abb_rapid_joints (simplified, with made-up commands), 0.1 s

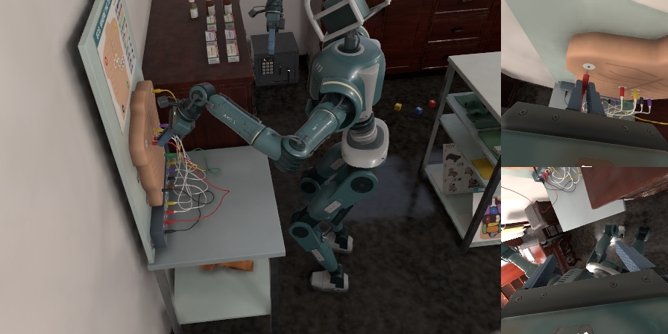R joints -25 131 53 120 -23 60 -142, 324 -88 1177, -5 60 -80, 17 -79 -59, 110. L joints 117 76 -93 93 73 -77 -143, 538 499 1164, 65 22 -73, 34 -94 1, 11. Torso joints 381. Base. Camera -22 1460 2028, 21 -71 -68, -97 -24 -4
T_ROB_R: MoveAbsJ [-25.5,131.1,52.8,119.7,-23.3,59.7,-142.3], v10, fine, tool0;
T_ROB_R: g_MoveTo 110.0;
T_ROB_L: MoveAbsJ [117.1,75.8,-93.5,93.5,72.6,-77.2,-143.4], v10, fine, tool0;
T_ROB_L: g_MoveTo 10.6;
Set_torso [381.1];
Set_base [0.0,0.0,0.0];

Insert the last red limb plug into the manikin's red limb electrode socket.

T_ROB_L: MoveAbsJ [117.0,75.5,-93.5,93.2,72.6,-77.1,-143.4], v20, fine, tool0;
T_ROB_L: g_MoveTo 0.0;
